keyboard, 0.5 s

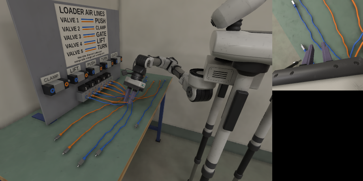R -35 384 658, -34 87 -36, -72 1 70, 22. Base. Camera 503, 1 44 90, 100 -2 0

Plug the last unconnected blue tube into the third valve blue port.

> d24 f36 s47 q18
